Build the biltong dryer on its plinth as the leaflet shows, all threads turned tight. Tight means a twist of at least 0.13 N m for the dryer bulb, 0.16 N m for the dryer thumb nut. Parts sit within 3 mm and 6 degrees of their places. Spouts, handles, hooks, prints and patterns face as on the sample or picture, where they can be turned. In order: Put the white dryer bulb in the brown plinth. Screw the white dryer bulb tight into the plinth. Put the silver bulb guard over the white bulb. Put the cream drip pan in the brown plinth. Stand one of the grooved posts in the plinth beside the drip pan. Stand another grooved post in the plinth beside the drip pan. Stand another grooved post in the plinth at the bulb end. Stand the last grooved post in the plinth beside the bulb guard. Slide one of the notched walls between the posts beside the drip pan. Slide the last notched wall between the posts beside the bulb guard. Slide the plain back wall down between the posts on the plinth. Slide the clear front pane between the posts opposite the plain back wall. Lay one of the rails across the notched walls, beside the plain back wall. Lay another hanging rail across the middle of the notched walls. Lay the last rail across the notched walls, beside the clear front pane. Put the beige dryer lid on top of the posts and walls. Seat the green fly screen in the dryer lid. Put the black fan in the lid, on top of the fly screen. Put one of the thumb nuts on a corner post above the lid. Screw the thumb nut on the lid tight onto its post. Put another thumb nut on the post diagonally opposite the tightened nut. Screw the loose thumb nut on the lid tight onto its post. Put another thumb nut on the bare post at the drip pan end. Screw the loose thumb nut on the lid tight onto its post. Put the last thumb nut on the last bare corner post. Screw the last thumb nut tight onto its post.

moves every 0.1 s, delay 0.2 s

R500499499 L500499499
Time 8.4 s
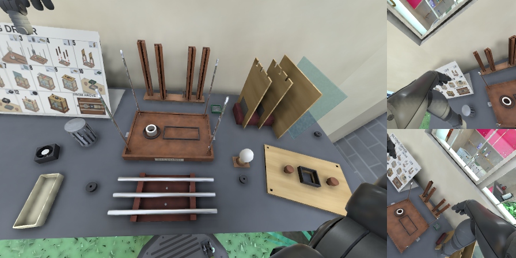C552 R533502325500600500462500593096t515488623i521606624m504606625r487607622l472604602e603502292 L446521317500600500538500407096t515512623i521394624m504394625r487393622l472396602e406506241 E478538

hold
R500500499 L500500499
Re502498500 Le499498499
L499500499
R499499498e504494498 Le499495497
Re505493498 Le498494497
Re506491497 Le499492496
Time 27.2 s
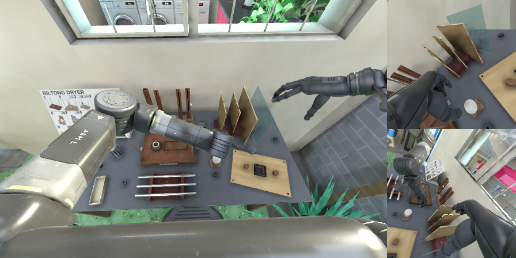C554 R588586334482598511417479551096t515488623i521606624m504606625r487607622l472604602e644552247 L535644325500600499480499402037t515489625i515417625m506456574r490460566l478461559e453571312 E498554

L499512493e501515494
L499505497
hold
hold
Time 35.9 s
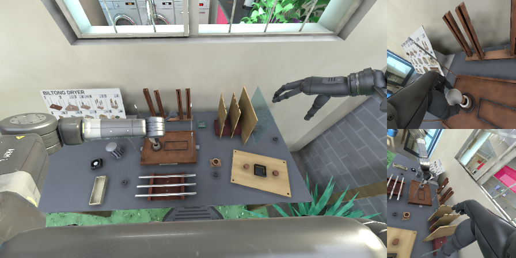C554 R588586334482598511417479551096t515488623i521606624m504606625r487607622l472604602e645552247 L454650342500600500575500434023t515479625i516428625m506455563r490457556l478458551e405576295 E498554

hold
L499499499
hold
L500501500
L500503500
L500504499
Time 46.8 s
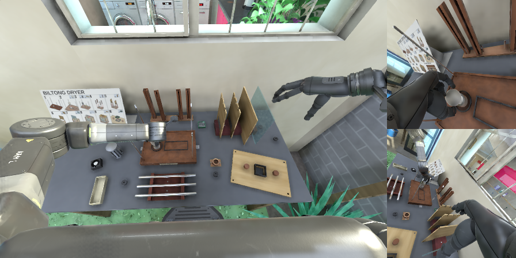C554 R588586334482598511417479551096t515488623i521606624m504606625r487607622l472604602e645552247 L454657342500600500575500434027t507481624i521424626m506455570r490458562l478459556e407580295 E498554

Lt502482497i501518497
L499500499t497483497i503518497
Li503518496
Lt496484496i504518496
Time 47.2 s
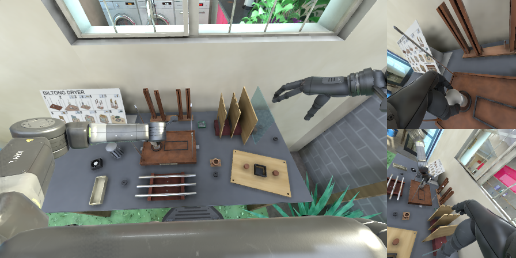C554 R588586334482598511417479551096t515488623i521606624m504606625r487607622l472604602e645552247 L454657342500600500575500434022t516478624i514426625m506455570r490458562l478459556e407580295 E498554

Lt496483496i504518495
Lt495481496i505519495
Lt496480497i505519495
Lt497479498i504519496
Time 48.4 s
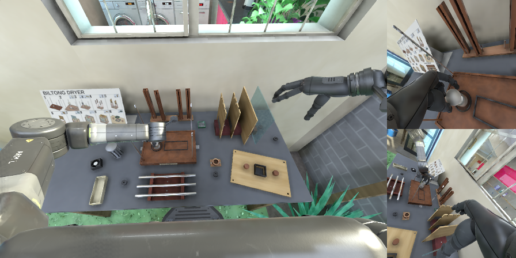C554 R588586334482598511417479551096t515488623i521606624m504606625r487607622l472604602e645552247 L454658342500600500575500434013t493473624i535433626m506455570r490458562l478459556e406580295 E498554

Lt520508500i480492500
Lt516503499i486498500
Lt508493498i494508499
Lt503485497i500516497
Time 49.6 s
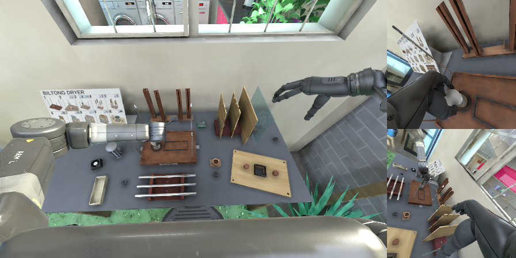C554 R588586334482598511417479551096t515488623i521606624m504606625r487607622l472604602e645552246 L454658342500600500575500434021t507478624i521428626m506455570r490458562l478459556e407580295 E498554

Lt501478498i500519495
Lt504479498i498519495
Lt497499500i504501500
Lt496502500i504497500
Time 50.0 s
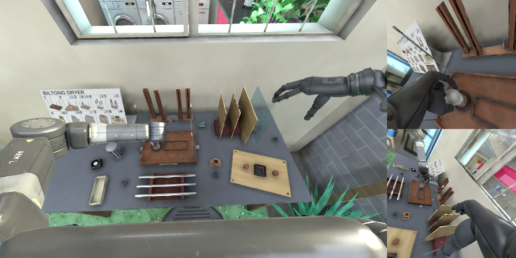C554 R588586334482598511417479551096t515488623i521606624m504606625r487607622l472604602e644552247 L454658342500600500575500434012t497472624i531434625m506455570r490458562l478459556e406580295 E498554

Lt498504500i502495500
Lt504507500i497493500
Lt513509500i488491500
Lt519509500i481492500
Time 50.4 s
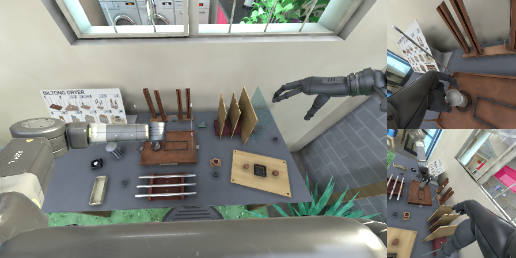C554 R588586334482598511417479551096t515488623i521606624m504606625r487607622l472604602e645552247 L454658342500600500575500434014t493473624i535432625m506455570r490458562l478459556e406580295 E498554

Lt518505500i483496500
Lt511498500i490503500
Lt505488498i498513498
Lt502482497i502518497
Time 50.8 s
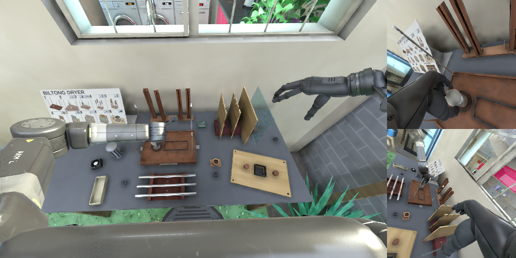C554 R588586334482598511417479551096t515488623i521606624m504606625r487607622l472604602e645552247 L454658342500600500575500434027t513482624i516423626m506455570r490458562l478459556e407580295 E498554

L499500499t497483497i503518497
hold
Lt496483496i504518496
Lt496482496i505518495
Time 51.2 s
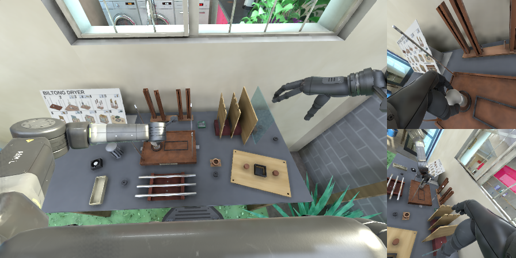C554 R588586334482598511417479551096t515488623i521606624m504606625r487607622l472604602e645552247 L454658342500600500575500434022t514478624i515427626m506455570r490458562l478459556e407580295 E498554

Lt495481496i505519495
Lt496480497i504519495
Lt498479498i503520496
Lt500478498i502520495
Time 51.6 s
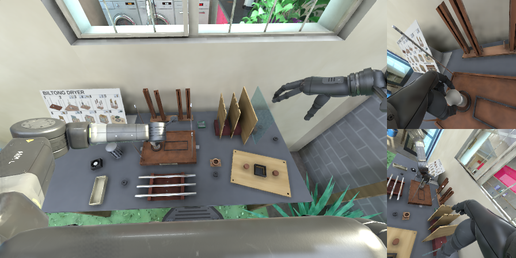C554 R588586334482598511417479551096t515488623i521606624m504606625r487607622l472604602e644552247 L454658342500600500575500434020t506477624i522429626m506455570r490458562l478459556e406580295 E498554

Lt502479498i499519495
Lt496497500i504503500
Lt496501500i504499500
Lt497503500i504497500
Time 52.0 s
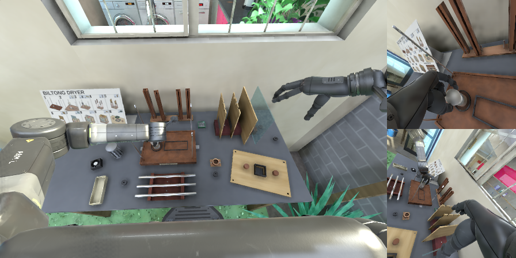C554 R588586334482598511417479551096t515488623i521606624m504606625r487607622l472604602e644552247 L454658342500600500575500434011t496471624i532435625m506455570r490458562l478459556e406580295 E498554

Lt501505500i499495500
Lt509508500i491491500
Lt518510500i483491500
Lt520508500i481493500
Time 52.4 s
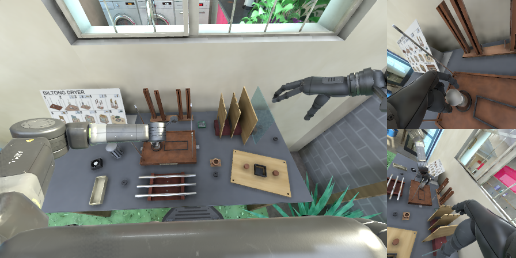C554 R588586334482598511417479551096t515488623i521606624m504606625r487607622l472604602e645552247 L454658342500600500575500434016t494474624i534431625m506455570r490458562l478459556e407580295 E498554

Lt514501500i487500500
Lt506491499i495509499
Lt502483497i501517497
Lt501482497i502519497
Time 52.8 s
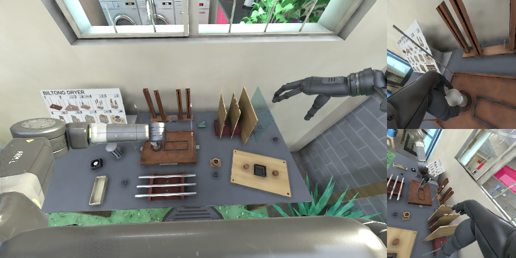C554 R588586334482598511417479551096t515488623i521606624m504606625r487607622l472604602e645552247 L454658342500600500575500434027t515481625i514424626m506455570r490458562l478459556e406580295 E498554

Lt497484497i503518497
Lt496484496i504518496
Lt495483496i505518495
Lt495482496i505519495
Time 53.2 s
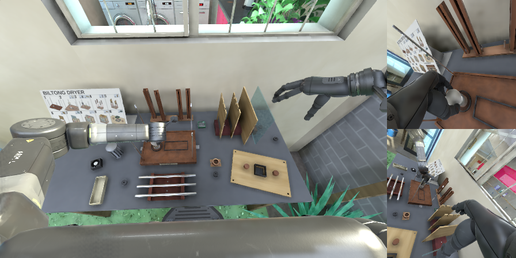C554 R588586334482598511417479551096t515488623i521606624m504606625r487607622l472604602e645552247 L454658342500600500575500434022t514478625i515427626m506456570r490458562l478459556e407580295 E498554

Lt496480497i505519495
Lt497479498i504520496
Lt499478498i503520496
Lt501478498i500520495
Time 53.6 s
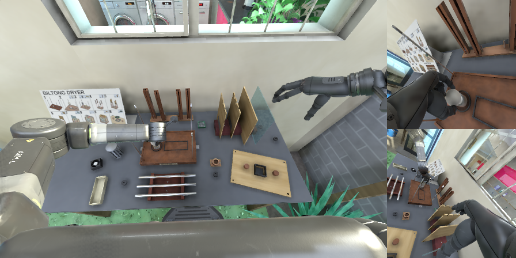C554 R588586334482598511417479551096t515488623i521606624m504606625r487607622l472604602e645552246 L454658342500600500575500434019t504476624i524429626m506455570r490458562l478459556e407580295 E498554

hold
L498500500t496500500i503500500
Lt496503500i504497500
Lt499505500i502495500
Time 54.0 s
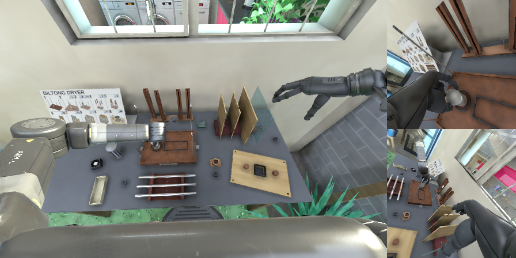C554 R588586334482598511417479551096t515488623i521606624m504606625r487607622l472604602e644552247 L454658342500600500575500434009t495470624i533435625m506455570r490458562l478459556e406580295 E498554

Lt506507500i495492500
Lt515510500i486491500
Lt520509500i481492500
Lt516504500i484497500
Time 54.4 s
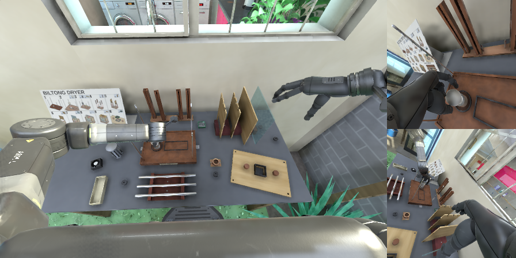C554 R588586334482598511417479551096t515488623i521606624m504606625r487607622l472604602e645552247 L454658342500600500575500434019t497476624i532429625m506455570r490458562l478459556e407580295 E498554

Lt509495499i492505499
Lt504486498i499514498
Lt502482497i502519497
Lt497484497
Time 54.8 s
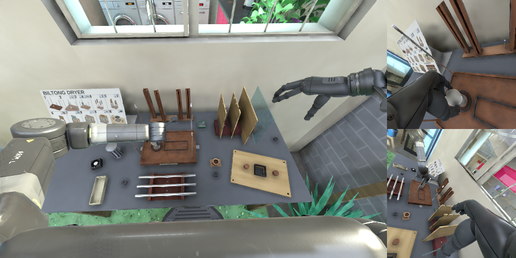C554 R588586334482598511417479551096t515488623i521606624m504606625r487607622l472604602e645552247 L454658342500600500575500434024t515480624i514425625m506455570r490458562l478459556e407580295 E498554

Lt496484497i503518497
Lt495483497i504518496
Lt496482497i506518496
Lt496481497i506519495
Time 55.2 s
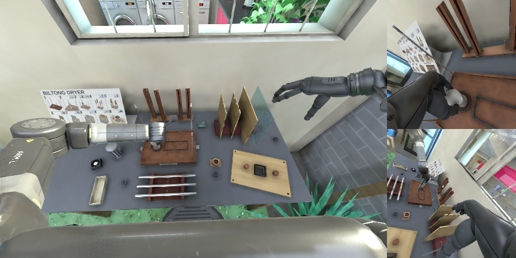C554 R588586334482598511417479551096t515488623i521606624m504606625r487607622l472604602e645552247 L454658342500600500575500434022t512478624i515427626m506456570r490458562l478459556e407580295 E498554

Lt497479497i505519495
Lt498478497i503520495
Lt501478498i501520495
Lt503479498
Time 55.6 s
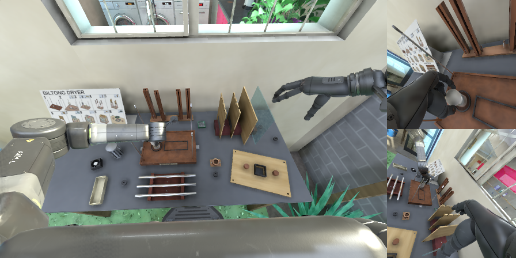C554 R588586334482598511417479551096t515488623i521606624m504606625r487607622l472604602e644552247 L454658342500600500575500434018t502475624i526430626m506455570r490458562l478459556e406580295 E498554

Lt497498500i503502500
Lt497502500i504498500
L498500500t497503500i503497500
Lt502506500i498494500
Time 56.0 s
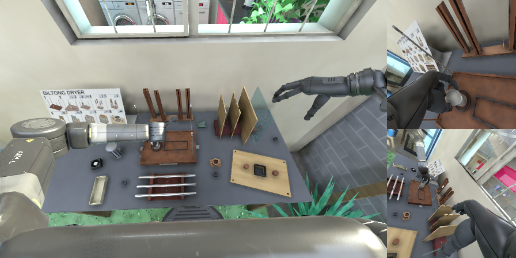C554 R588586334482598511417479551096t515488623i521606624m504606625r487607622l472604602e644552247 L454658342500600500575500434011t494471624i533435625m506455570r490458562l478459556e406580295 E498554

Lt511509500i489491500
Lt519510500i482491500
Lt519507500i482494500
Lt512499500i489502500
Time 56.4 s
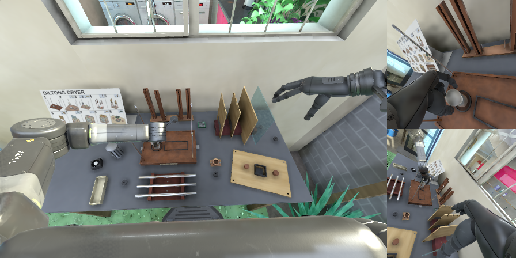C554 R588586334482598511417479551096t515488623i521606624m504606625r487607622l472604602e645552247 L454658342500600500575500434022t500478625i528427625m506455570r490458562l478459556e407580295 E498554

Lt506489499i497511499
Lt502482497i501518497
Lt497483497i502518497
Li503518496
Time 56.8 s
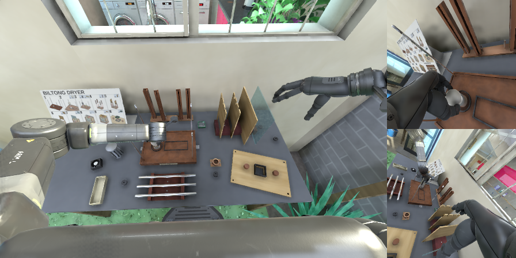C554 R588586334482598511417479551096t515488623i521606624m504606625r487607622l472604602e645552247 L454658342500600500575500434023t515479624i514426625m506455570r490458562l478459556e407580295 E498554

Lt496483496i504518496
Lt496483496i505518495
Lt496481496i506519495
Lt496480497i505519495
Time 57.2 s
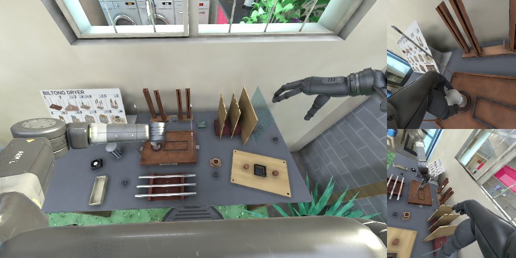C554 R588586334482598511417479551096t515488623i521606624m504606625r487607622l472604602e644552246 L454658342500600500575500434022t511478624i516427626m506455570r490458562l478459556e407580295 E498554

Lt497479498i504520496
Lt500478498i502520496
Lt502478498
Lt497496500i504503500
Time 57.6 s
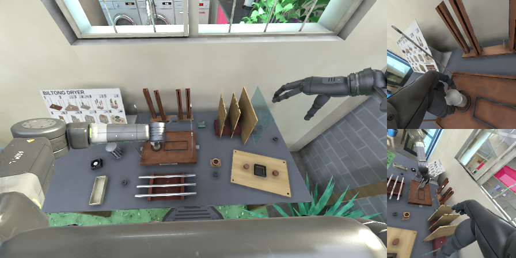C554 R588586334482598511417479551096t515488623i521606624m504606625r487607622l472604602e644552247 L454658342500600500575500434016t500475624i528431626m506455570r490458562l478459556e407580295 E498554

Lt497500500i504499500
Lt496502500i504497500
Lt499504500i500495500
Lt507507500i493492500
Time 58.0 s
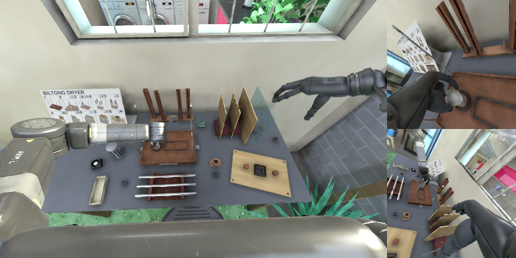C554 R588586334482598511417479551096t515488623i521606624m504606625r487607622l472604602e644552247 L454658342500600500575500434013t494472624i534434626m506455570r490458562l478459556e406580295 E498554

L500500499t516509501i484491500
Lt521508500i481493500
Lt516503499i486499499
Lt508494499i494508499
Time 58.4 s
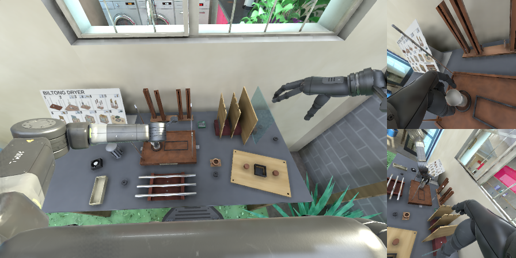C554 R588586334482598511417479551096t515488623i521606624m504606625r487607622l472604602e645552247 L454658342500600500575500434025t504480625i524424626m506455570r490458562l478459556e407580295 E498554

Lt503485498i500516498
Lt501482497i502519497
Lt497484497
Lt496484496i504518496
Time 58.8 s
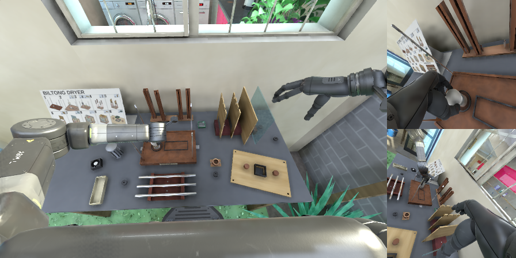C554 R588586334482598511417479551096t515488623i521606624m504606625r487607622l472604602e645552247 L454658342500600500575500434022t516478624i514426626m506455570r490458562l478459556e407580295 E498554

Lt495483496i505518496
Lt495482496i506519495
Lt496481497i505519495
Lt497480497i504520495
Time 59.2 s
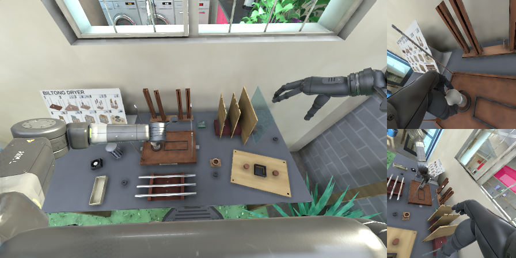C554 R588586334482598511417479551096t515488623i521606624m504606625r487607622l472604602e644552247 L454658342500600500575500434021t510477624i518427626m506455570r490458562l478459556e407580295 E498554

Lt498479498i502520496
Lt501478498i500520495
Li497519496
Lt497499500i504501500
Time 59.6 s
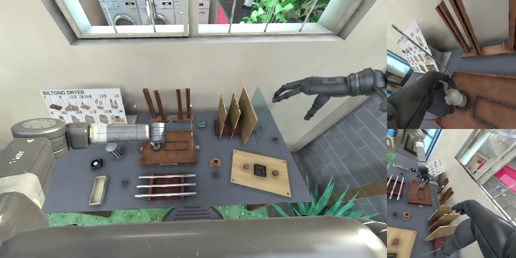C554 R588586334482598511417479551096t515488623i521606624m504606625r487607622l472604602e644552247 L454658342500600500575500434014t499473624i529432626m506455570r490458562l478459556e407580295 E498554

Lt496502500i504498500
Lt497504500i503497500
L498500500t503507501i496493500
Lt513509501i488491500
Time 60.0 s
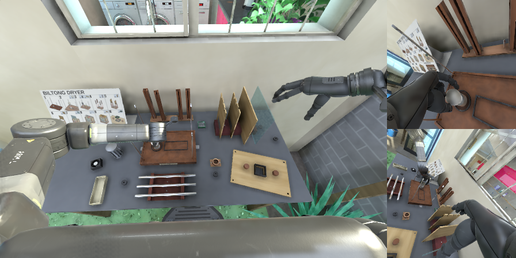C554 R588586334482598511417479551096t515488623i521606624m504606625r487607622l472604602e644552247 L454658342500600500575500434013t493472624i535433626m506455570r490458562l478459556e407580295 E498554

Lt520509500i481491500
Lt518505499i483496500
Lt511498498i490504499
Lt505488498i498513498
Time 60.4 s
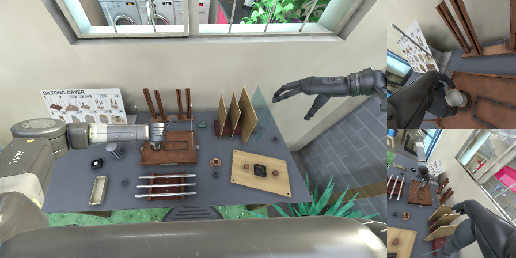C554 R588586334482598511417479551096t515488623i521606624m504606625r487607622l472604602e645552247 L454658342500600500575500434027t509481625i520423626m506455570r490458562l478459556e407580295 E498554

Lt502482497i502518497
Lt497483497i503518497
Lt496484497
Lt495484497i504518496
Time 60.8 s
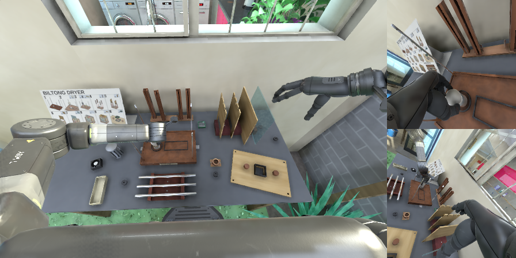C554 R588586334482598511417479551096t515488623i521606624m504606625r487607622l472604602e645552247 L454658342500600500575500434022t516478624i514427625m506455570r490458562l478459556e407580295 E498554

Lt496482497i505518496
Lt496481497i506519495
Lt497480497i505519495
Lt498479497i503520495
